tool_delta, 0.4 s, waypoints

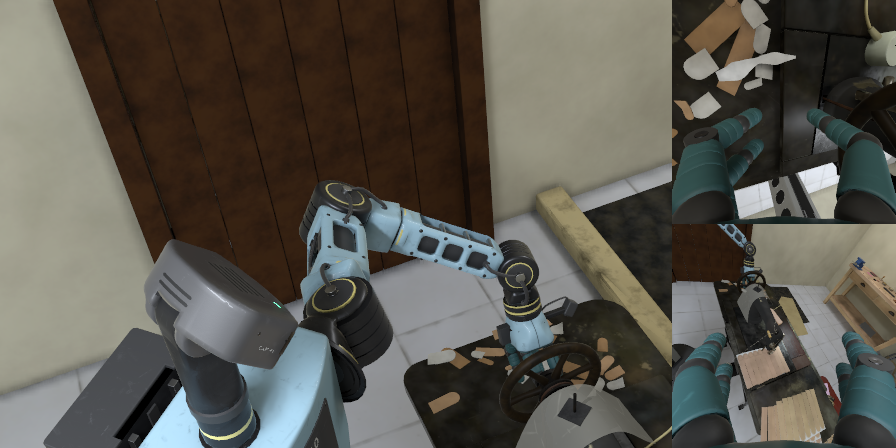R 126 965 403, 31 50 81, 92 -37 -13, 112, tips 19 -66 131, 19 66 131, -19 66 131, -19 -66 131. L 131 1392 1076, 10 95 -31, 31 -32 -90, 43, tips 19 30 131, 19 -30 131, -19 -30 131, -19 90 117. Camera 2226, -10 67 73, 99 15 0

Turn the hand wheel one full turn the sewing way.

R500500499500500500500 L459510461495498501501t500500500i500499500m500500500r500502498
